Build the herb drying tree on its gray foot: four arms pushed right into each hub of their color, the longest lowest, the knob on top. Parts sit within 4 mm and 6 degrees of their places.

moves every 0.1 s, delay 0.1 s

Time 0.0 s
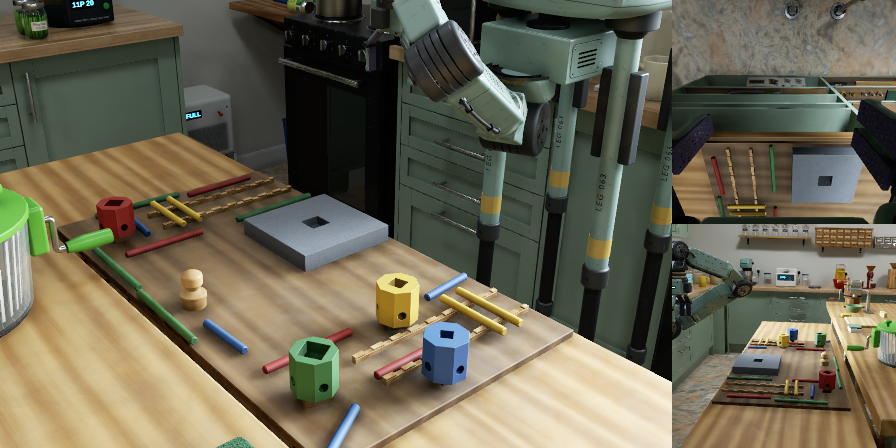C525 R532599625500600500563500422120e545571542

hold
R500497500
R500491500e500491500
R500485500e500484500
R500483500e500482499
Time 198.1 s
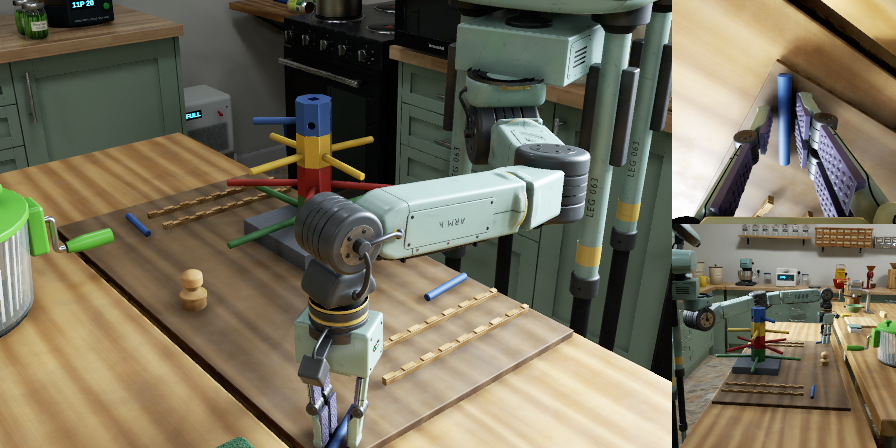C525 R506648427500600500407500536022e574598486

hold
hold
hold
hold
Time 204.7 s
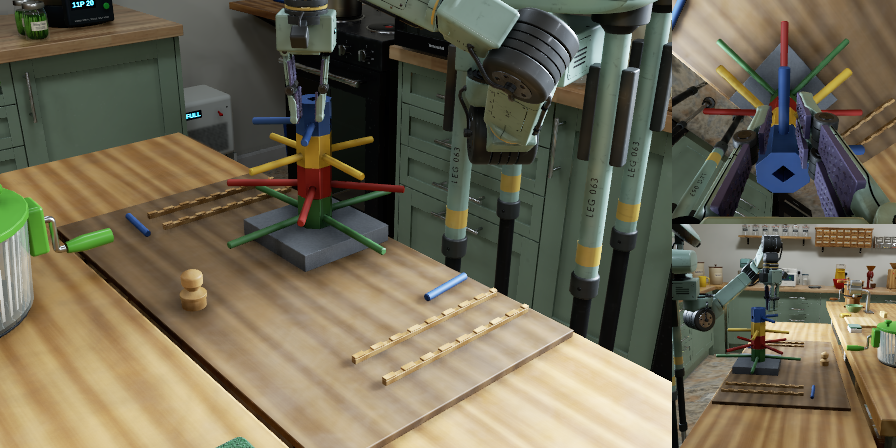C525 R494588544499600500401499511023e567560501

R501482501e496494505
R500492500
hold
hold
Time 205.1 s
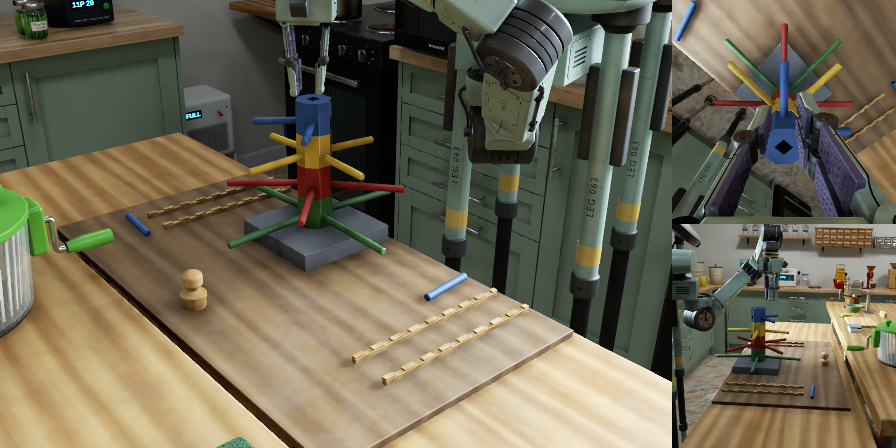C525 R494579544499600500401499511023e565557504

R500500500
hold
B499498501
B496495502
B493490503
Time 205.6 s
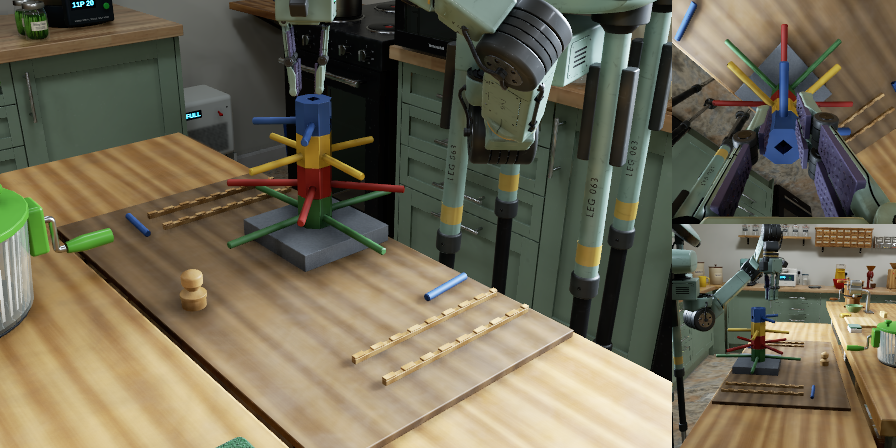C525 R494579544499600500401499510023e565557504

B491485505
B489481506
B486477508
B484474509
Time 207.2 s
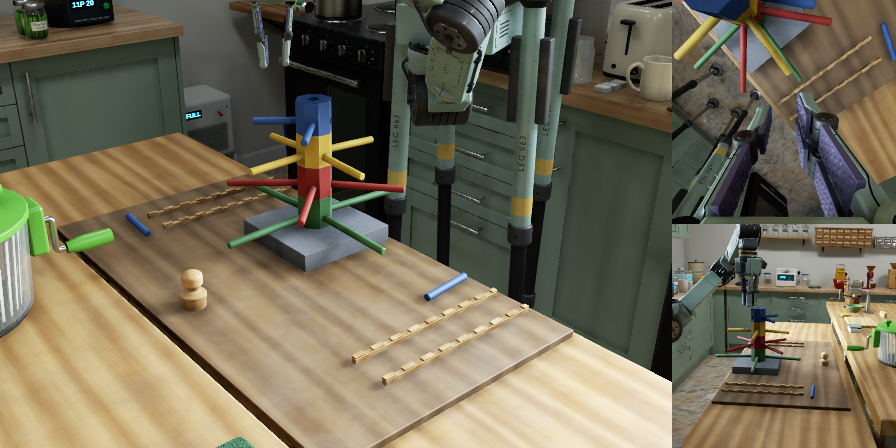C525 R477579589499600500400499497023e554557556

B473456515
B473456515
B475459514
B476460514
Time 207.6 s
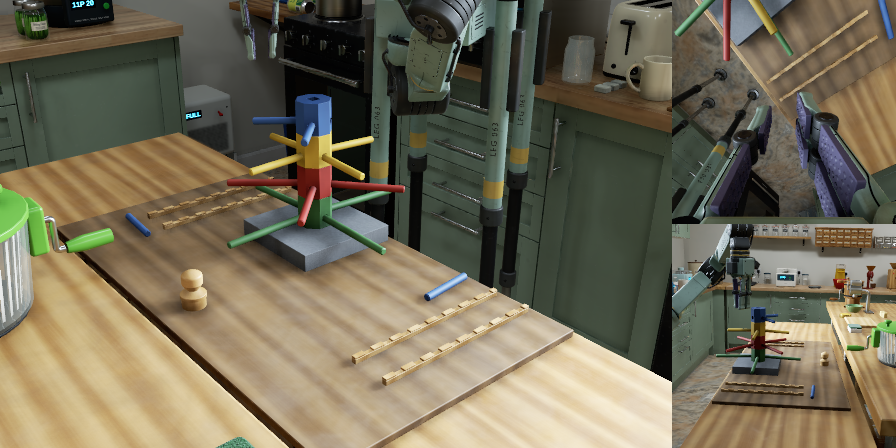C525 R471579604499600500400499493023e549557574

B477463513
B479466512
B481469511
B483473509
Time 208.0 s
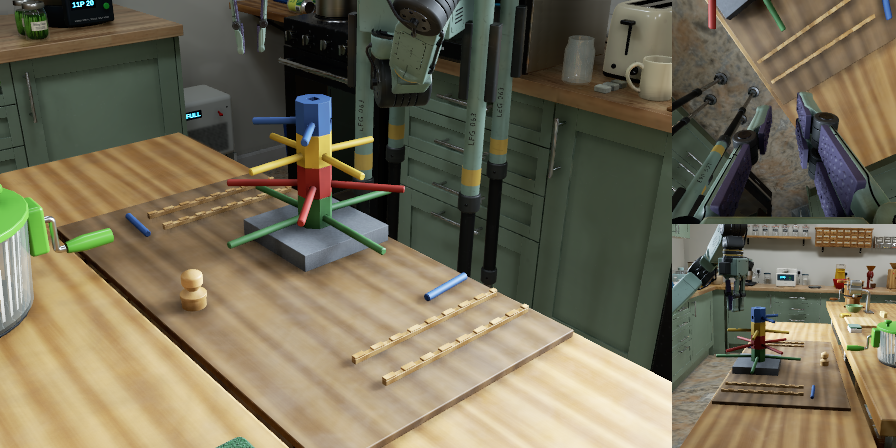C525 R465579615499600500401499489023e544557589

B485477508
B488480507
B490484506
B493488504
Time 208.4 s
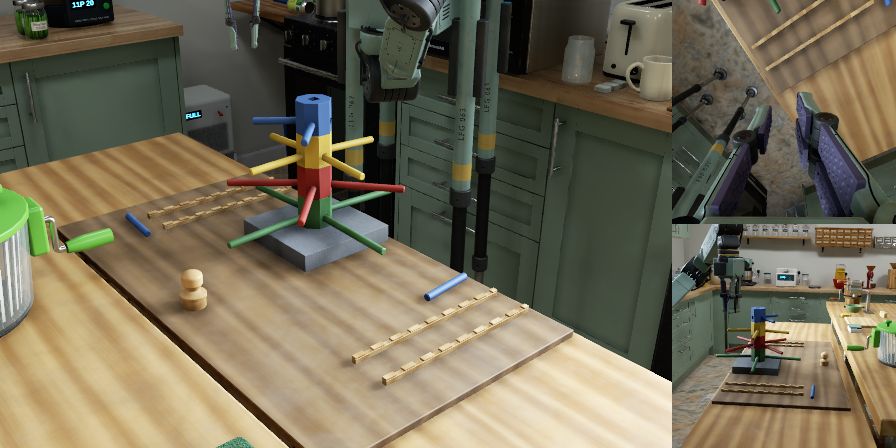C525 R461579622499600500401499487023e540557599

B495492502
hold
hold
hold
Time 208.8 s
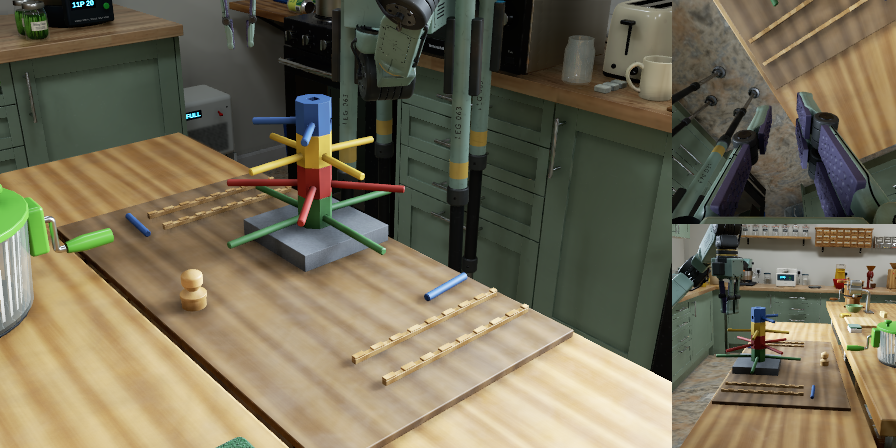C525 R459579624500600500401499486023e538557602

hold
hold
R495507493500499500500
R489515485500498500500
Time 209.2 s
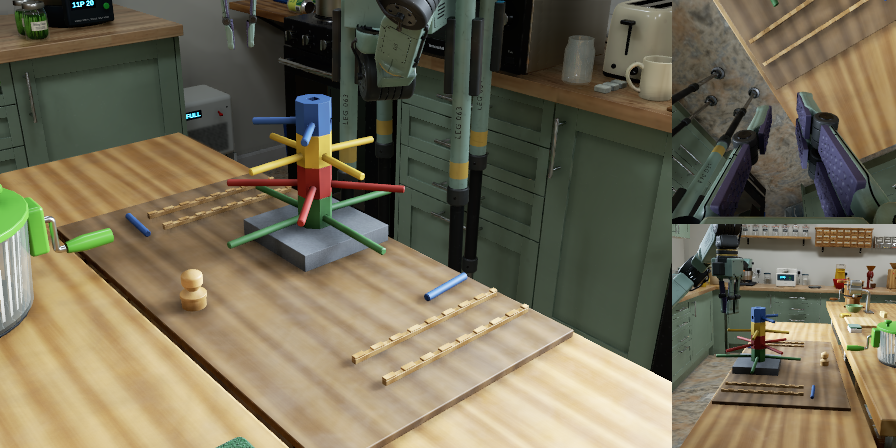C525 R459579624499600500401499486023e539557602

R480525475500496500503
R474532468500494500500
R472537463500492500500
R470539461500490501500e483518488
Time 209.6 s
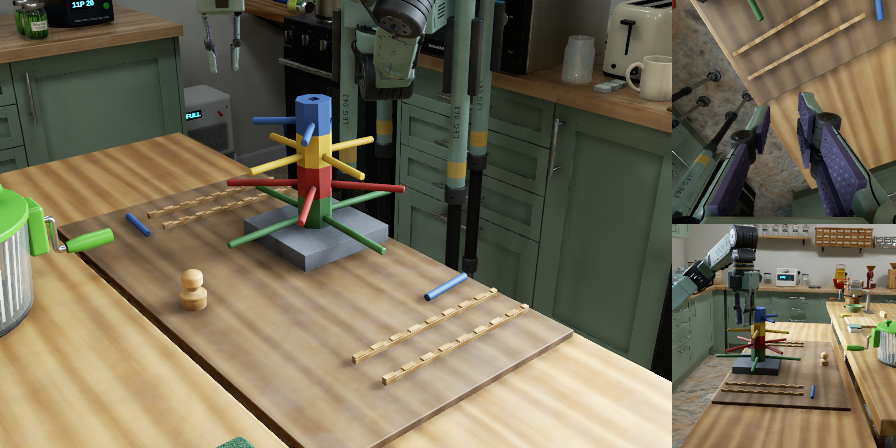C525 R449592611500600500402500478026e533561599

R470539461500489501500e481519489
R470539461499489501504e479519490
R470539461499489500500
R470538461499489501500
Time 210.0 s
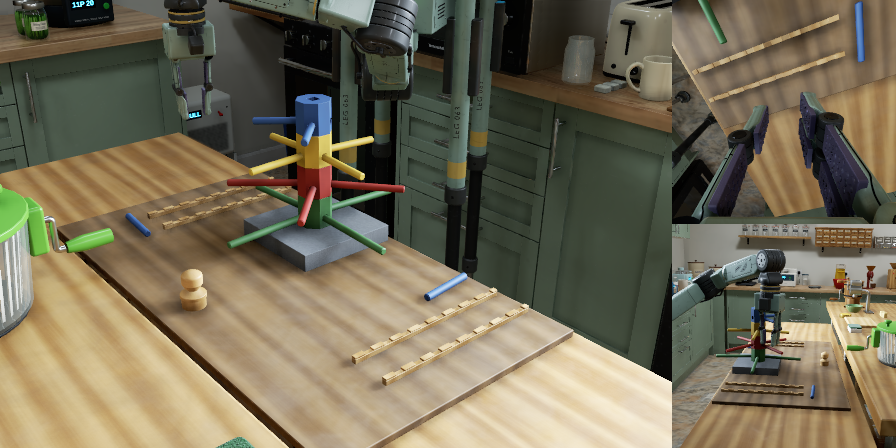C525 R438607597500600500406500465030e527568595

R470538461499489501500
R470539461499489501500
R470540462499490501500
R472539464499492501500
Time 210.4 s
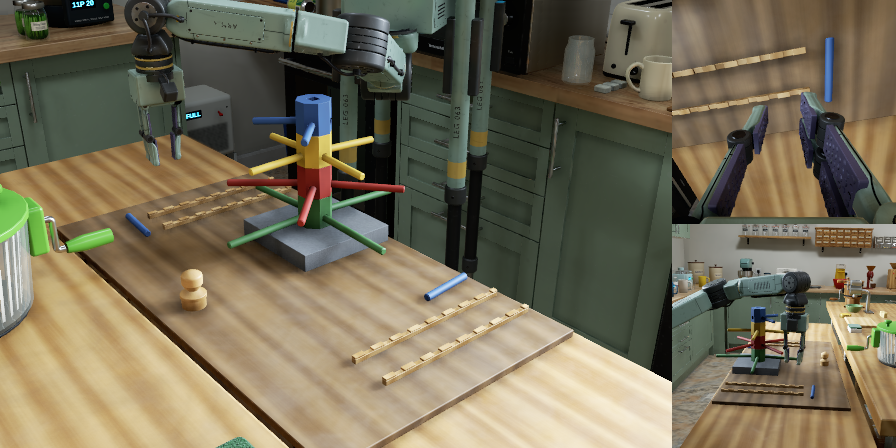C525 R426623581500600500413501451030e515576593

R475537468500493501500
R481531476499495501500
R489523485
R495515494
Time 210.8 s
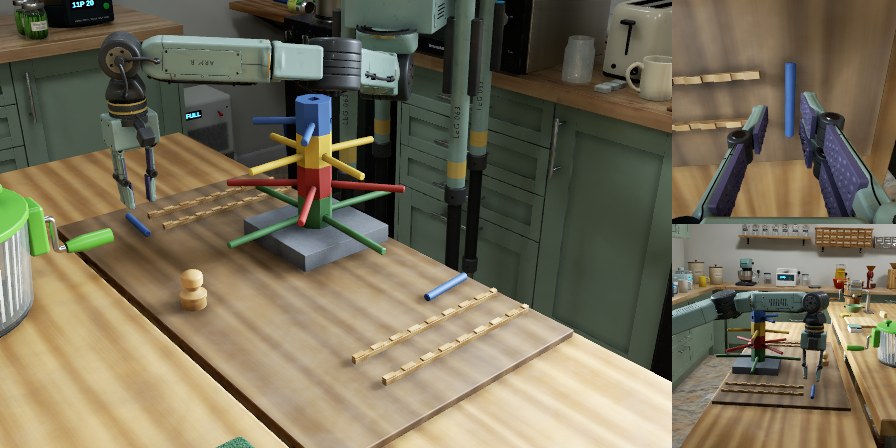C525 R417637569500600500417500444030e504585592

R499508499
R499503500500500500500
hold
hold
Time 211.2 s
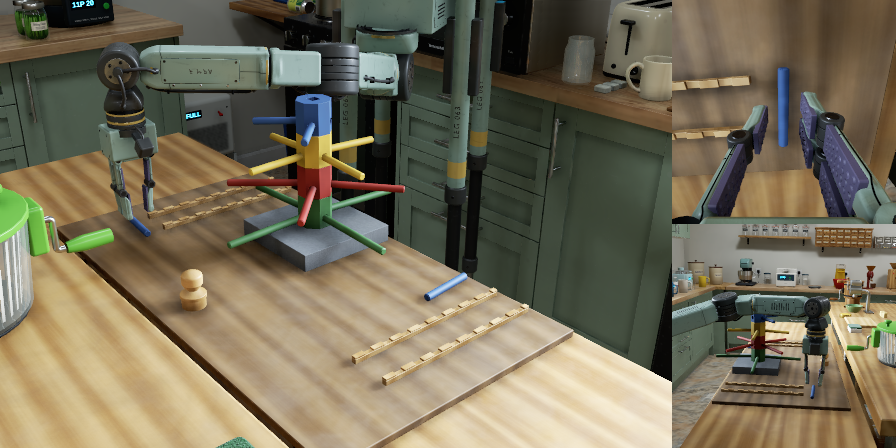C525 R416640568500600500418500443030e503587592

R501506500
R501513500
R501517500
R500515500500500500492
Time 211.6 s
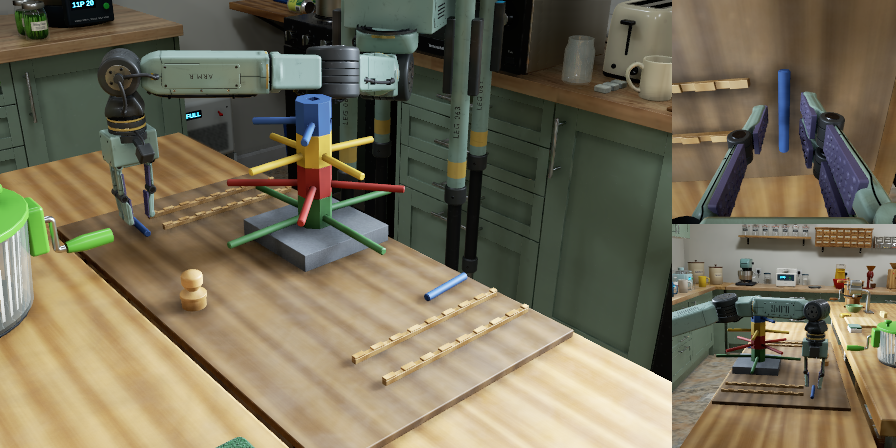C525 R416644568500600500418500443030e503588592

R500511500
R500506500
hold
hold
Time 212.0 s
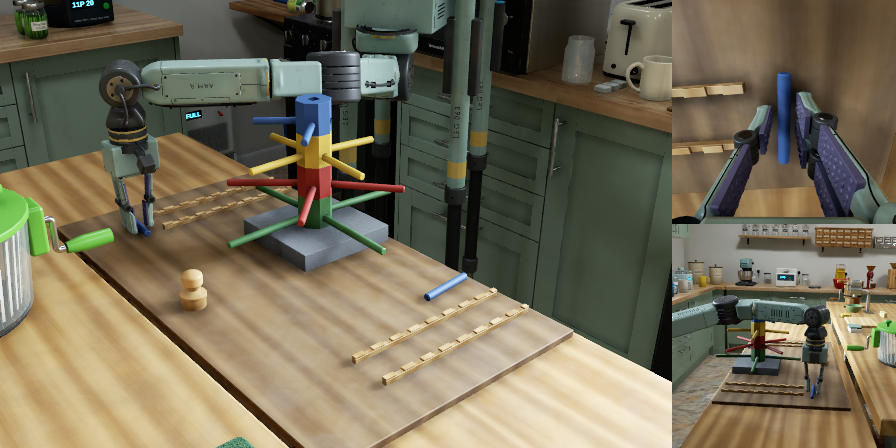C525 R416648568500600500418500443022e504590591

R500500500500500500484
hold
hold
hold
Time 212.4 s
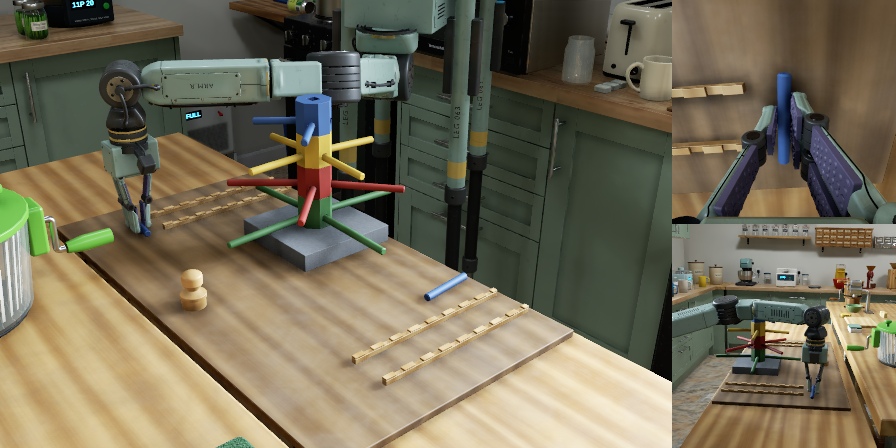C525 R416648568500600500418500443011e504590591

hold
hold
hold
hold
R501489500
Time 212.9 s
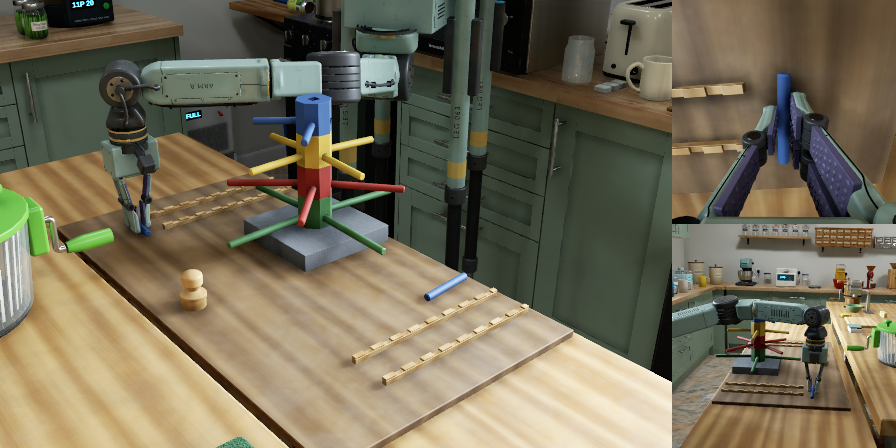C525 R416648568500600500418500443011e504590591

R505476501
R519464502500497500500
R534460505500494500500
R545457506500492500500
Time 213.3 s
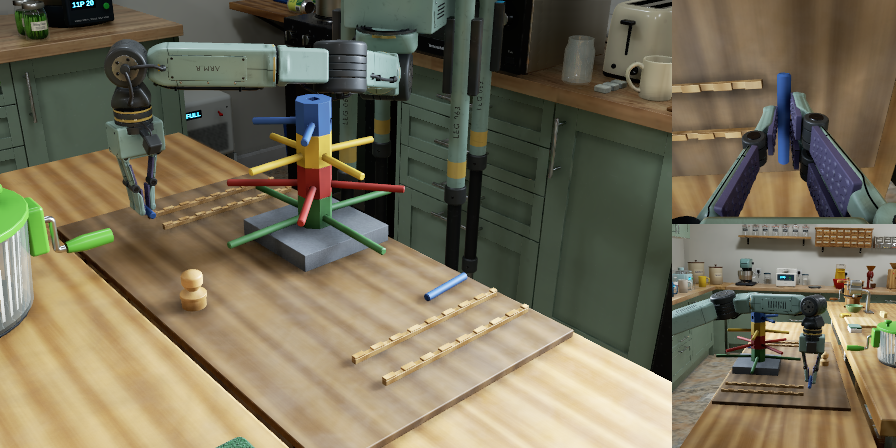C525 R421637569500600499419499441011e507586591

R548457507501490500500
R548458507501489500500
R548458507501488499500e543479507
R549458507501487499500
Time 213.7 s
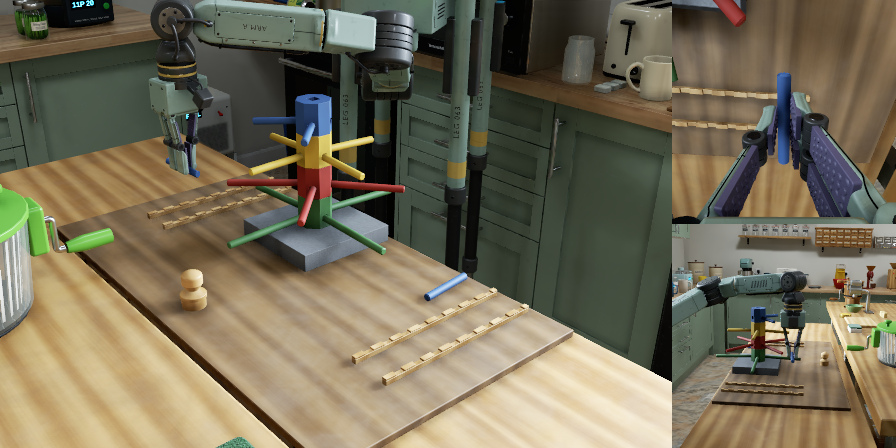C525 R441619572499600499428498430011e526574592

R550458507501486499500
R551458507501485499500e539490509
R550459507501485499500e536494509
R551460506501485500500
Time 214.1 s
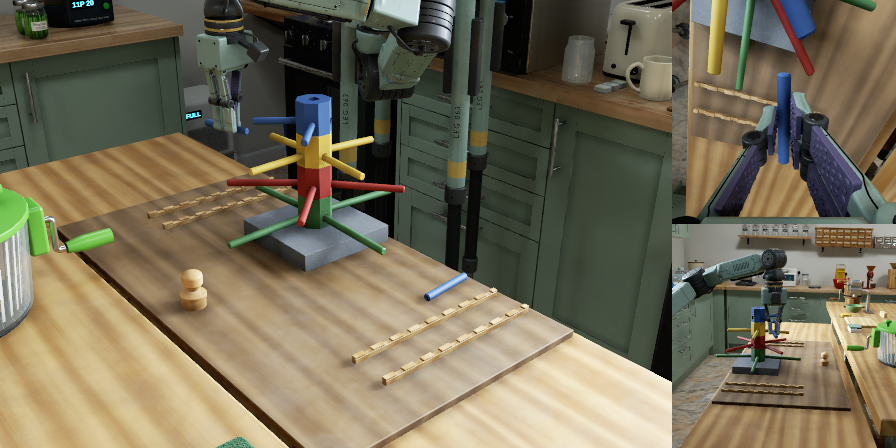C525 R464599575499600499446499416011e548567597

R552460506501485500500
R554462506501485499500
R555467504501485499500
R558476500501486499500e537495522
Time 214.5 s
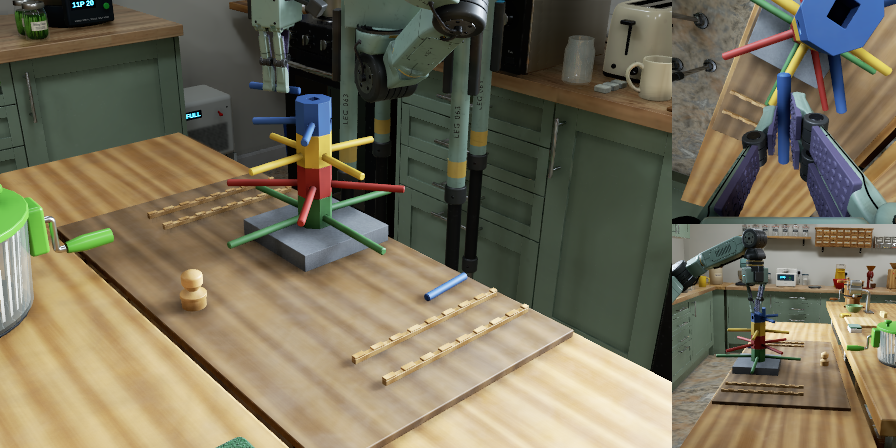C525 R486584577499600499465499406011e564560607

R562484494501486499500e538501521
R558493481501488500500
R552498468501489500500e521501514
R543504459500491499500
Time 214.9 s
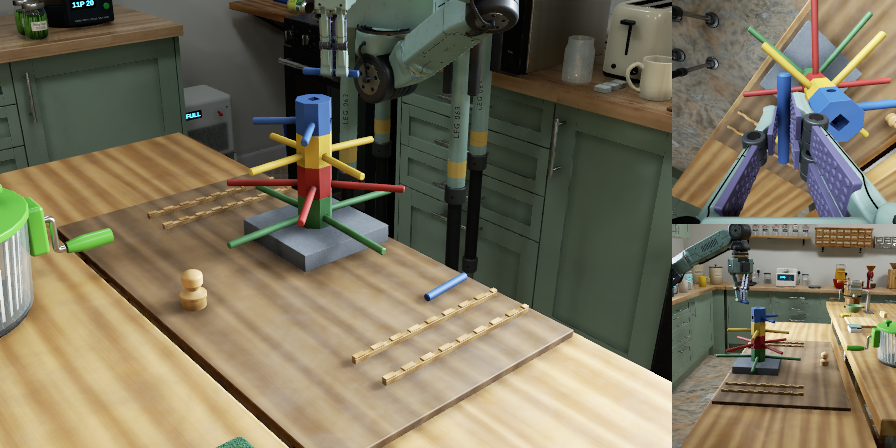C525 R507580572499600500481500402011e575561613

R532510458499493499500
R520523468499496499500
R510534482
R503533493
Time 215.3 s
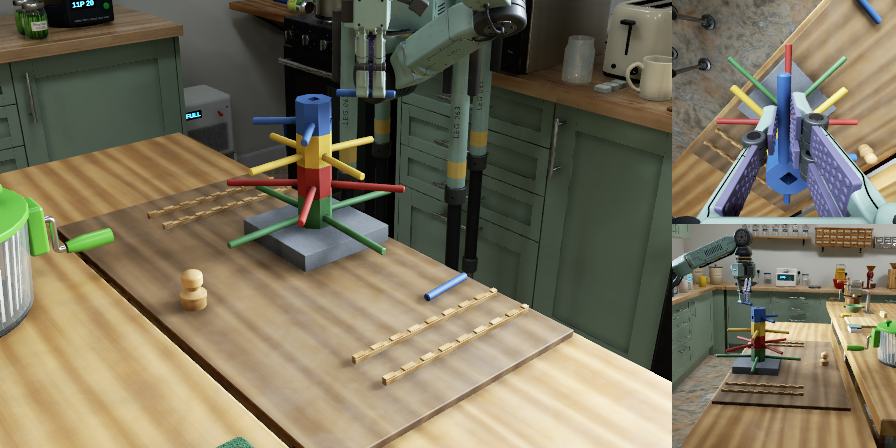C525 R519586557500600500489500401011e578563613

R501526498
R500515500
R500507500
hold
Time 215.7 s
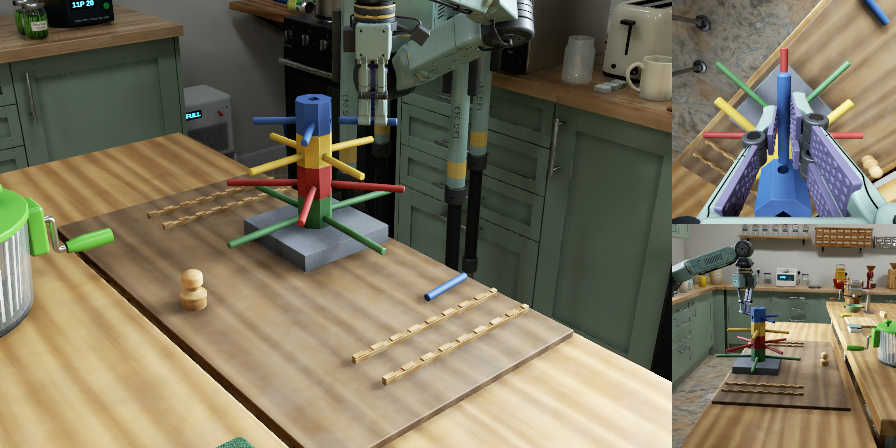C525 R520596556500600500489500401011e582568612

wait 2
R499499500
R497499501
R496500501
R496500501
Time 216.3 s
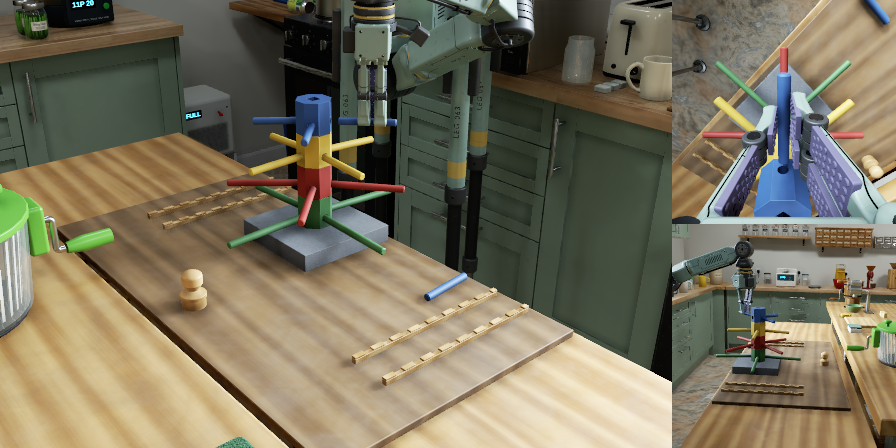C525 R519596556500600500489500401011e582568612

R496499501
R496499501
R496500500
R495501500
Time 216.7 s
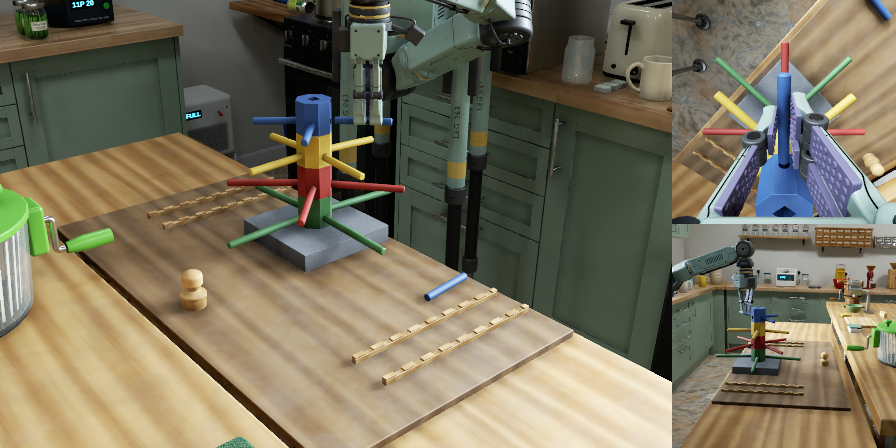C525 R518595557500600500489500401011e581568612

R495500500
R494500501
R494500501
R494500501
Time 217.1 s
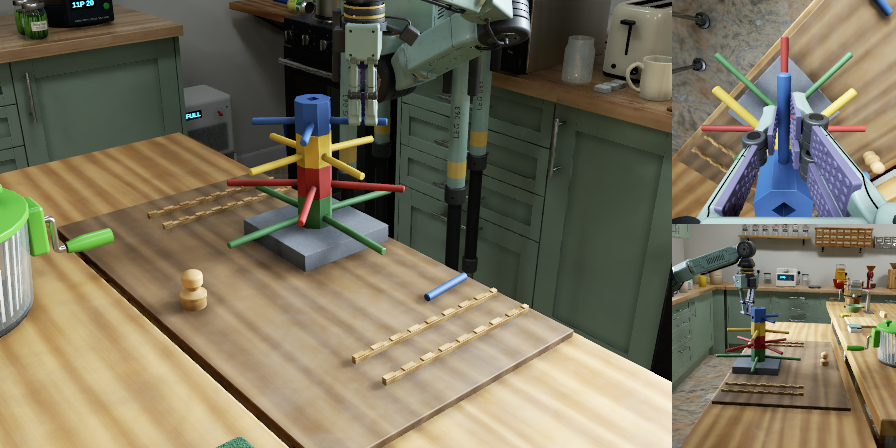C525 R515595557500600500489500401011e580567611

R495500501
R495500501
R494500500
R494500500
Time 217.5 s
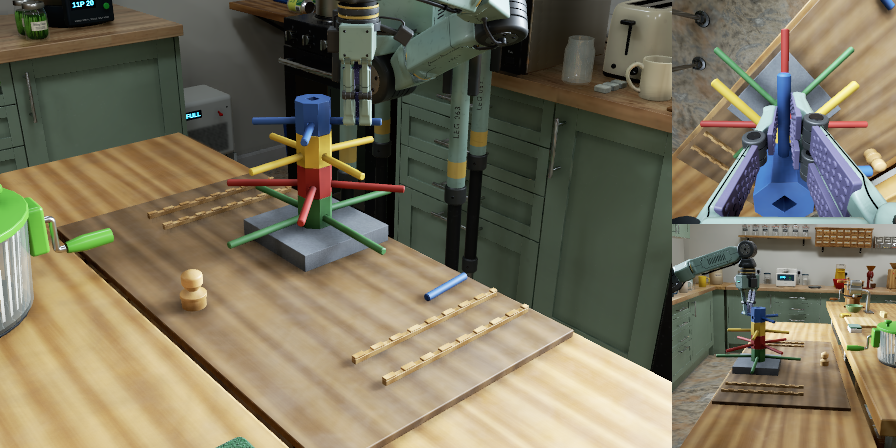C525 R513596557500600500489500401011e578567610

R495500500
R495500501
R496500501
hold
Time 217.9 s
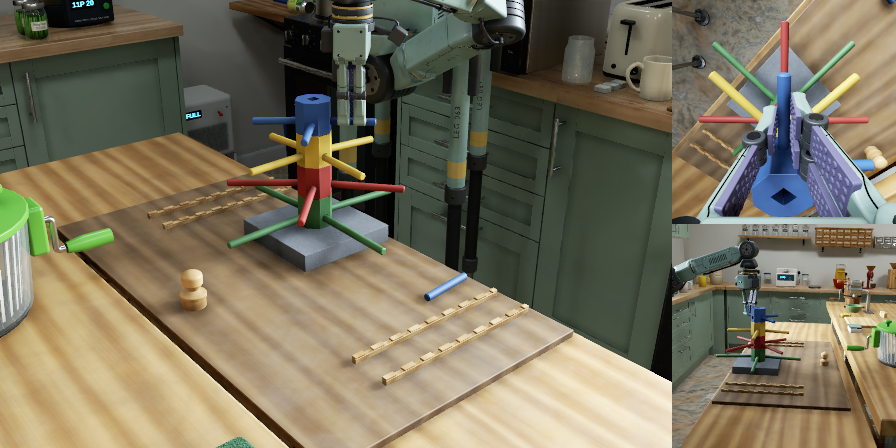C525 R511596557500600500489500401011e577567610

R499500500
hold
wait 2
R500500500500500500512
hold
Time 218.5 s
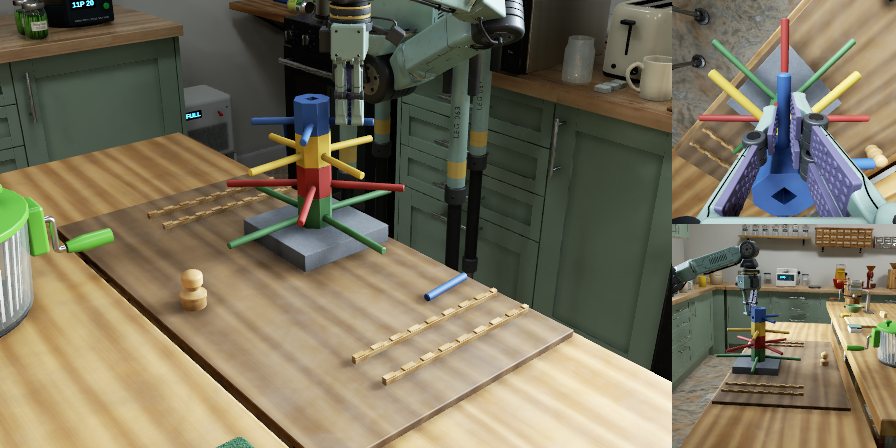C525 R510596557500600500489500401011e577567610

hold
hold
hold
hold
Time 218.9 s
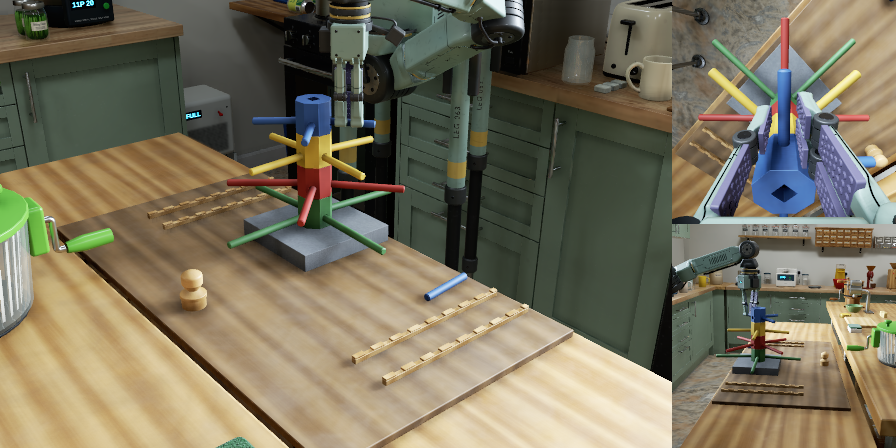C525 R510596557500600500489500401023e577567610

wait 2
R500490500
R502481498500501500500
R512481489500508500500
R523490479500517500503e498508493
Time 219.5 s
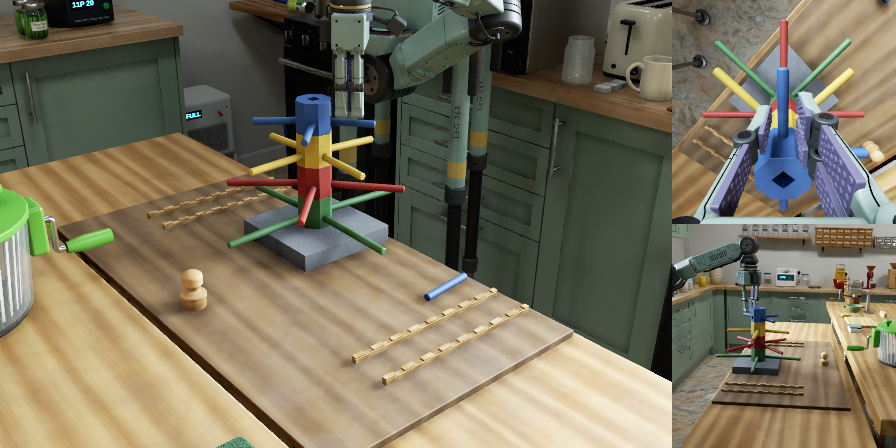C525 R511591557500600500488500401023e576565610

R529506469500529500500
R530519466500537500504
R526527467500542500500
R523532469500545500500e504516494
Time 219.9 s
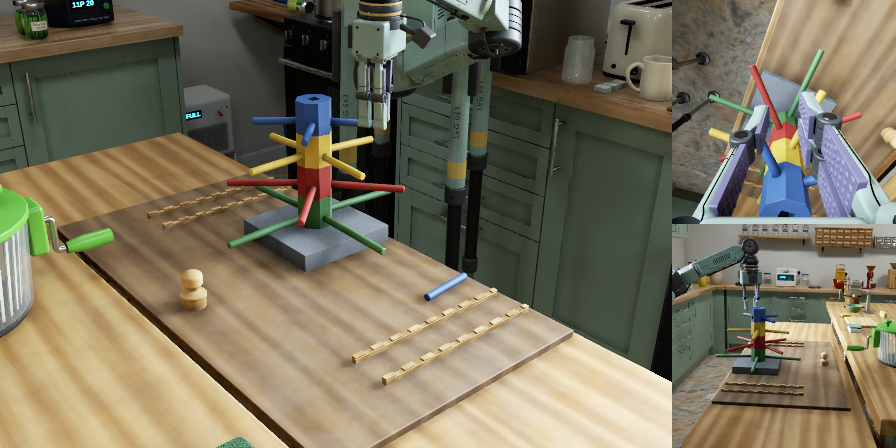C525 R524596543499600501440500420027e576574605

R520532472499545499500e504512496
R519532474499545499503
R518533474499546500500e502514495
R517534474499546500500e501512496
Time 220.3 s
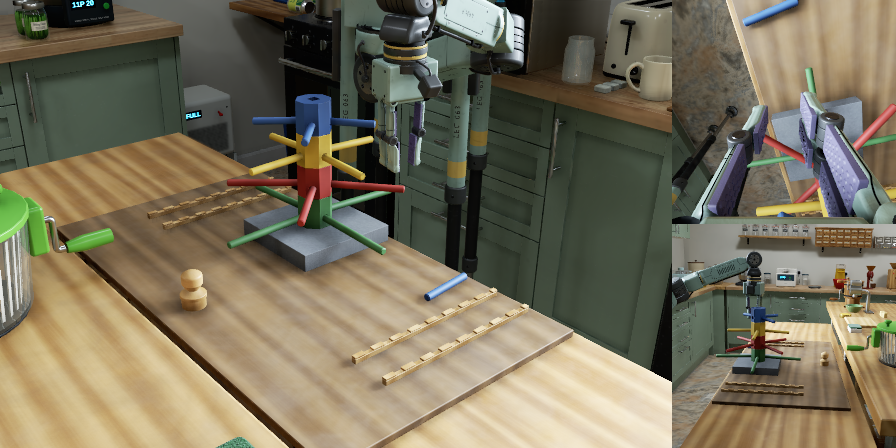C525 R532609531500600501404500473030e577580602

R518533474499546500500e499514494
R517535474499546500500
R518539472499545500500
R519540471499543500500
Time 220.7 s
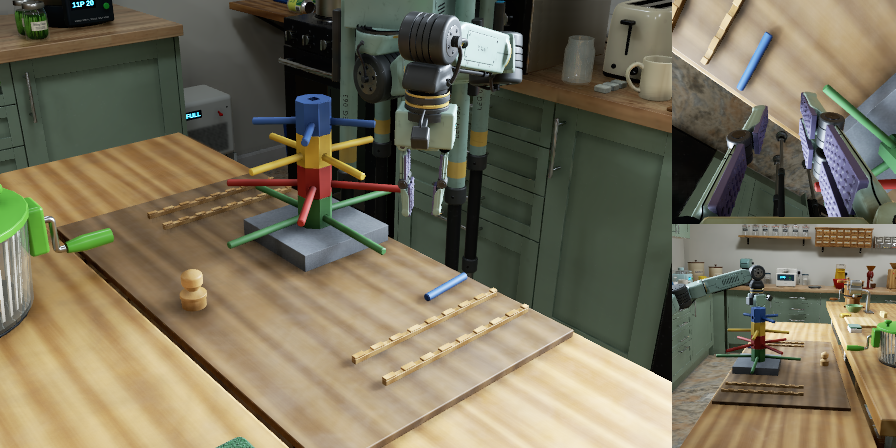C525 R539624520500600501407500537030e576587599

R517538474499536500500
R514535479499527500500
R508526487499515500500
R503517494
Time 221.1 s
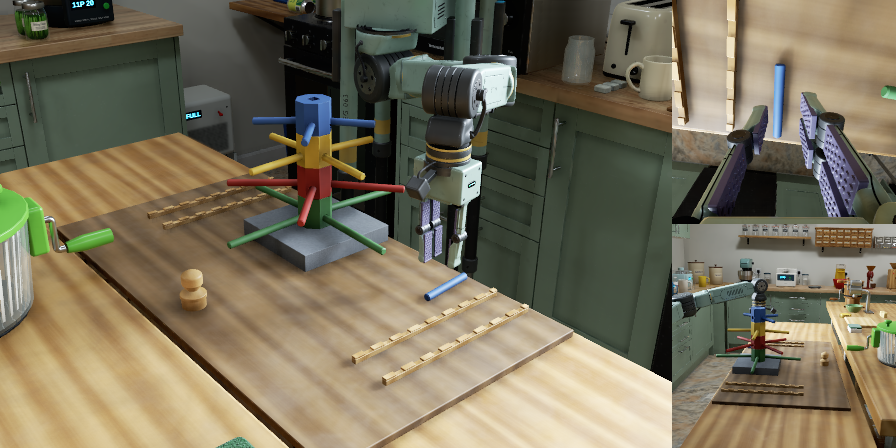C525 R545637512500600501428499569030e573593596

R500507499
hold
R500500500500500500500
R500500500
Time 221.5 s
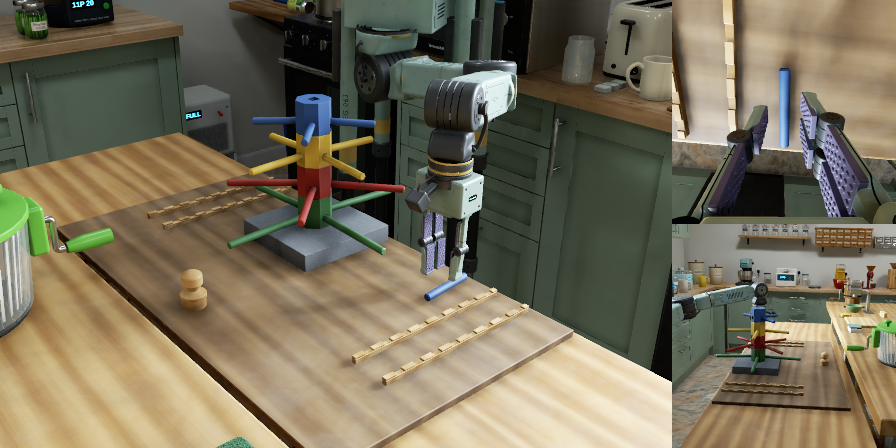C525 R545640511500600500429500571030e573596595

hold
R500501500
R500506500
R500513500
R500516500
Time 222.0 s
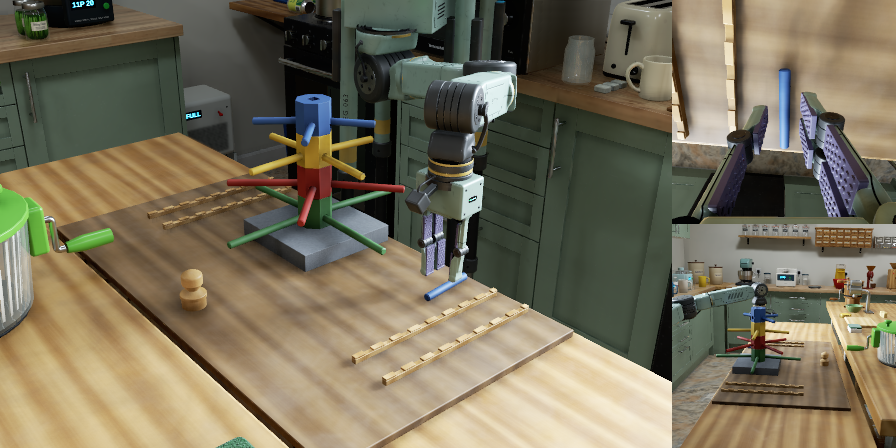C525 R545641511500600500430500571030e573596595

R500515500500500500492
R500510500
R500506500
hold
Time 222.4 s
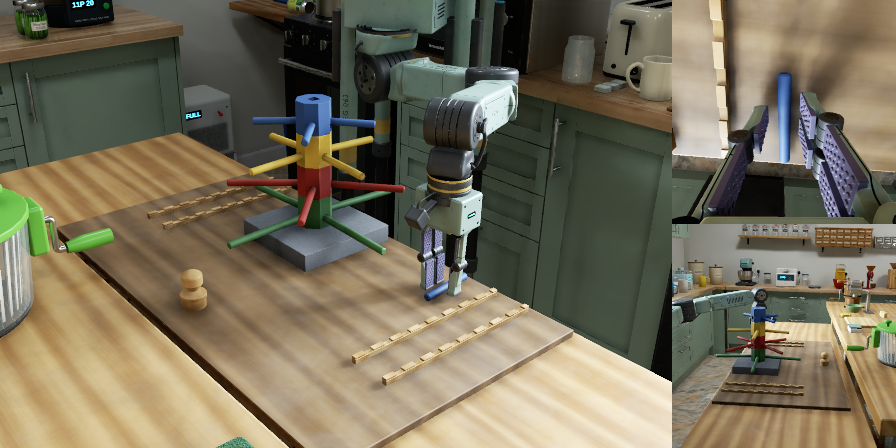C525 R545647511500600500430500571027e574599595

hold
R500500500500500500484
hold
hold
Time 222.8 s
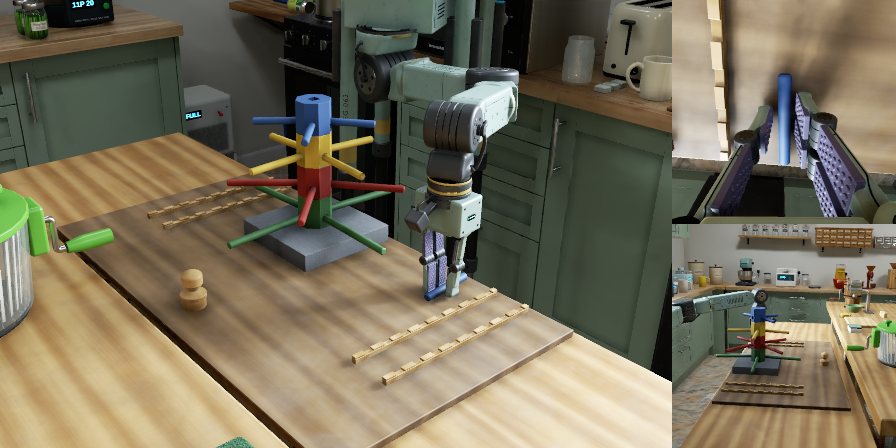C525 R545648511500600500430500571019e574599595

hold
hold
hold
hold
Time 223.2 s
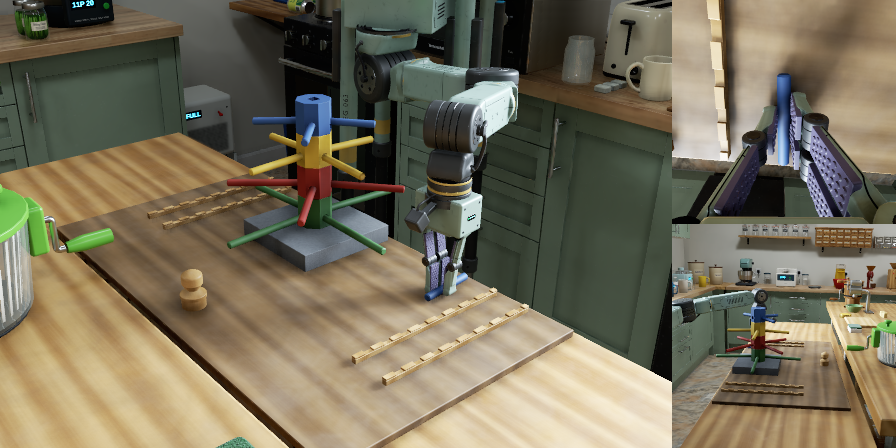C525 R545648511500600500430500571011e574599595

hold
R500489500
R499476501500502500500
R498458505500509500500
R497449511500518500500
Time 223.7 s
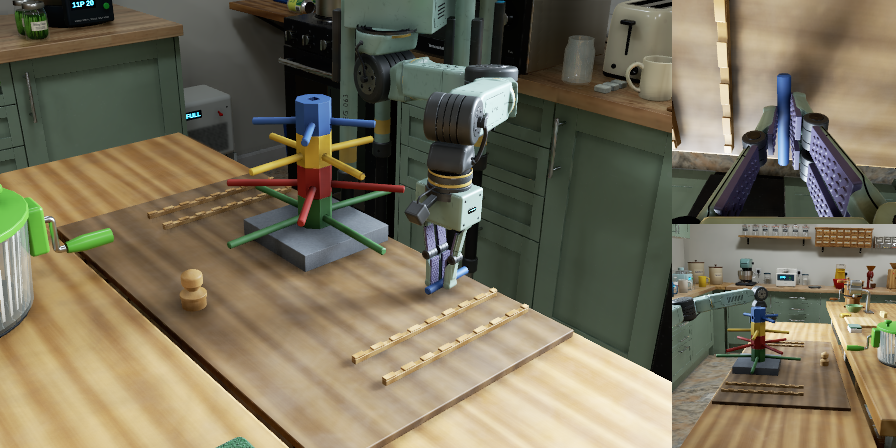C525 R545643511500600500430500572011e574597595

R495445522500526500500
R492451533500531500500e516470518
R489460543500536500500e523473523
R486468551501540500500
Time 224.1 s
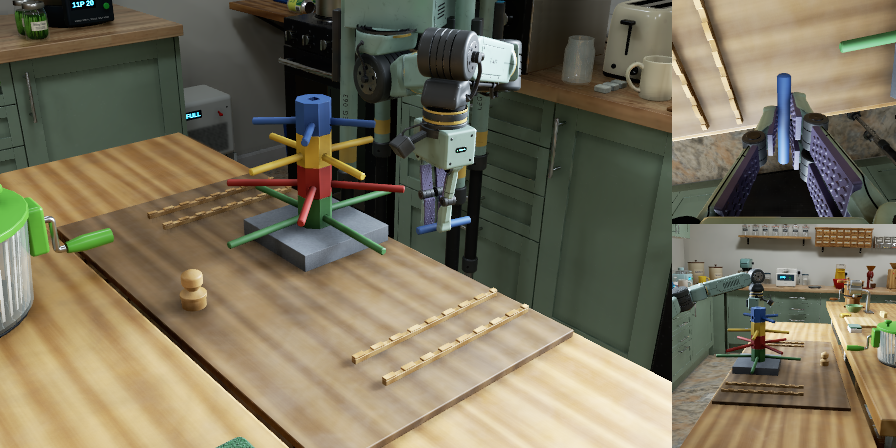C525 R543622520500600499459501591011e577586600

R485476555502542500500
R484480558502545500500
R484482558501545501500e522487526
R484483557501545501500e518487524
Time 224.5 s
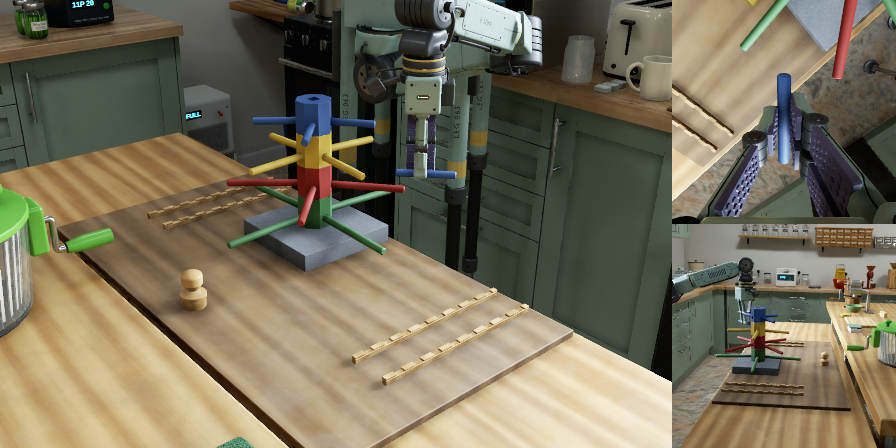C525 R537610542500600499518501598011e588580610

R483482557502545500500e514494518
R481483556502545500500e510490518
R476482555501545500500e505488514
R470481551501543500500e498492503
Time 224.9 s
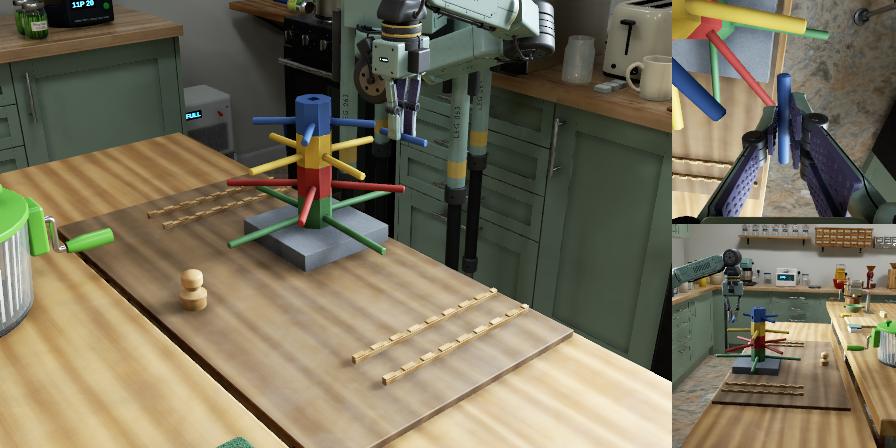C525 R530603565500600499574500568011e594575620

R460481539501539500500
R452482524502535500500
R447485513501531500500
R451491504501523501500
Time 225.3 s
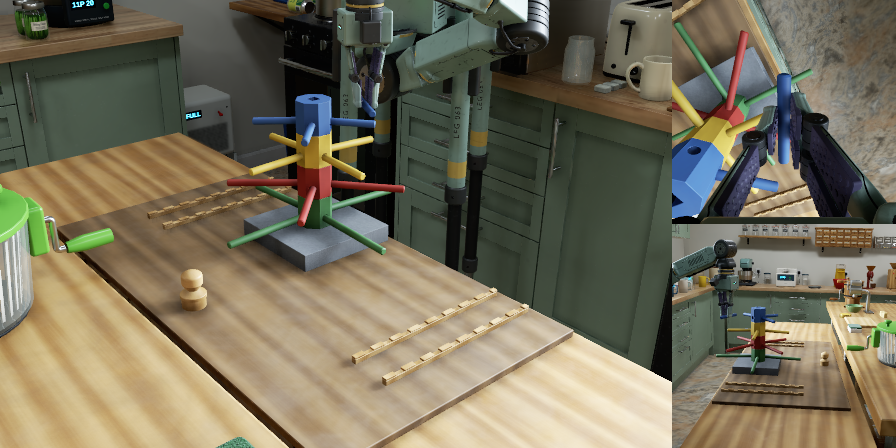C525 R514595582500600499599500516011e589572616

R464501501500516501500
R480509499500509501500
R491510499500504501500
R497506500
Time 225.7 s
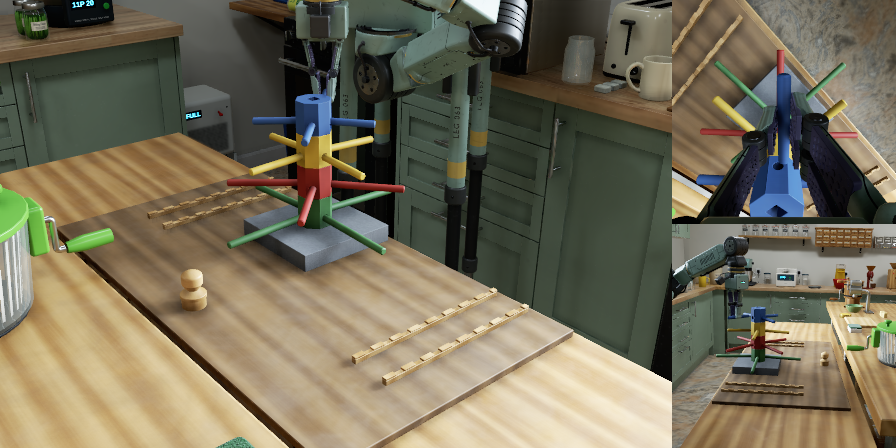C525 R498595583500600500599500490011e577572606

hold
hold
hold
R500500498499500500500
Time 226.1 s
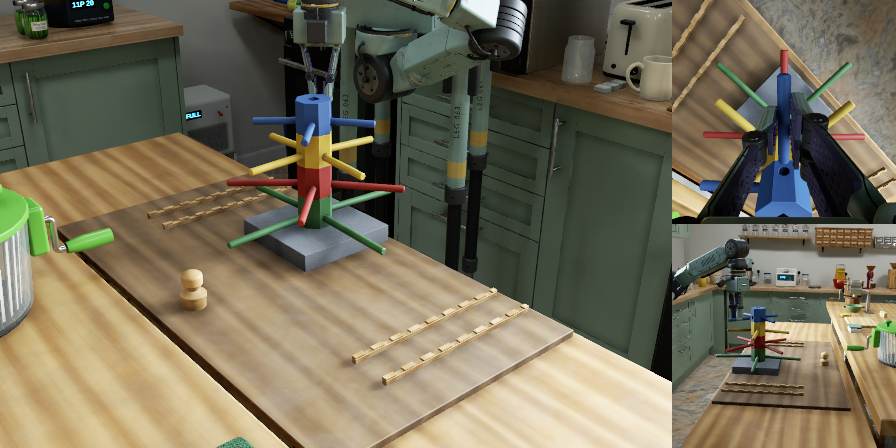C525 R498596583500600500599500490011e577572606

R500500496497500500500
R500500495497500500500
R499500495497500500500
R499500495
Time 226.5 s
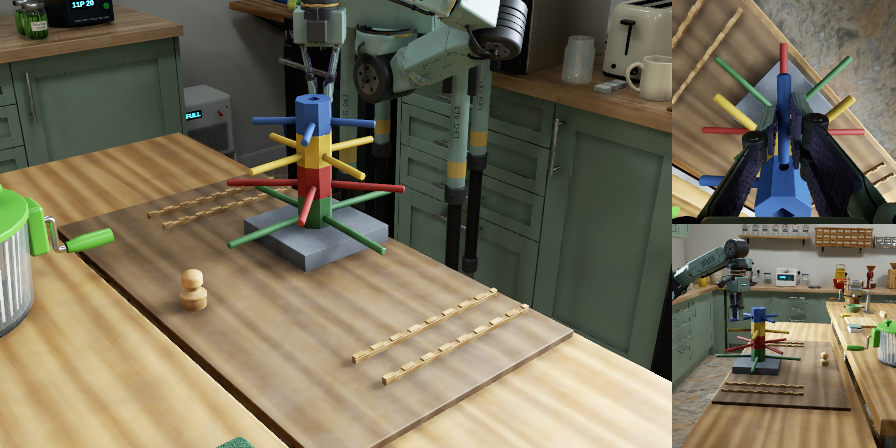C525 R498596582500600497599500490011e577572607

R499500495
R500500494
R500500494
R500500495
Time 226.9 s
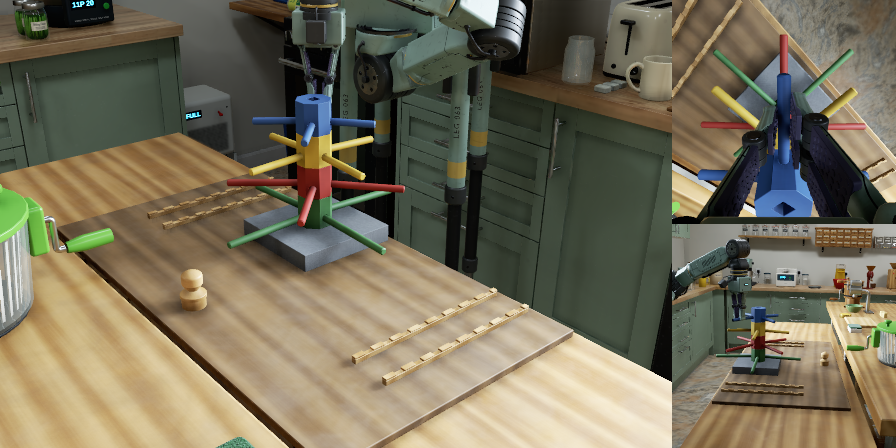C525 R498596580500600496599500490011e577572606

R499500495
R499500494
R500500494
R500500495e499498501
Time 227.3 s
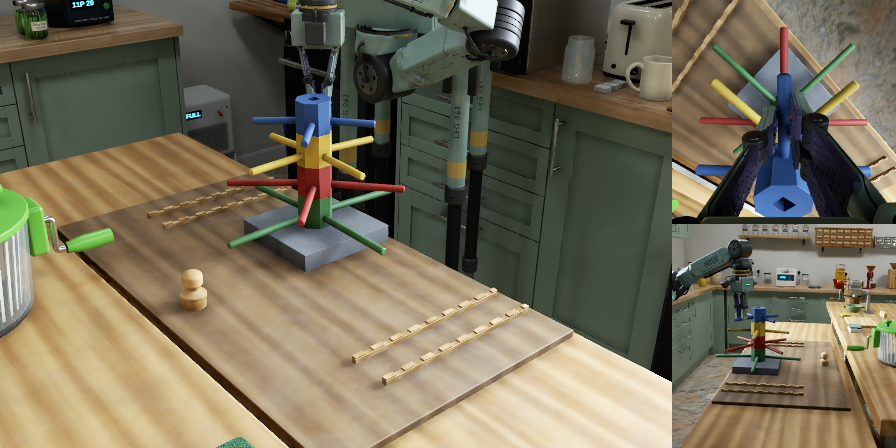C525 R497596577500600496599500490011e576572605

R500500495e499498501
R499500495e499499500
R499500494
hold
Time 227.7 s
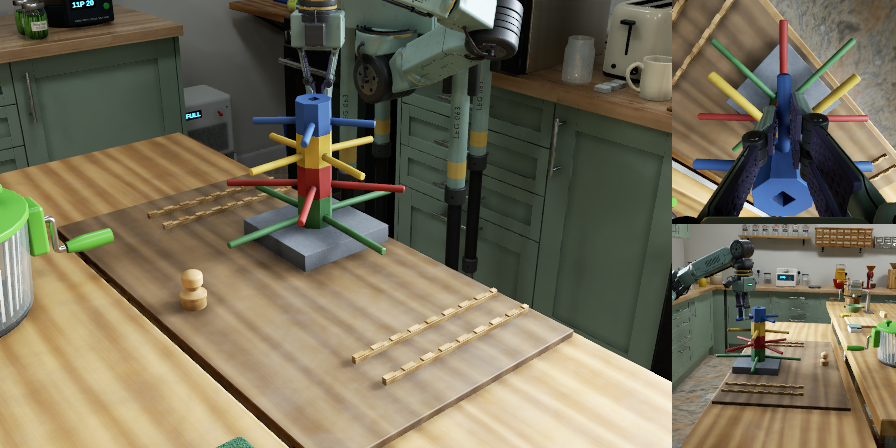C525 R497596575500600496599500490011e575572605

R500500498
hold
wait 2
R500500500500500500512
hold
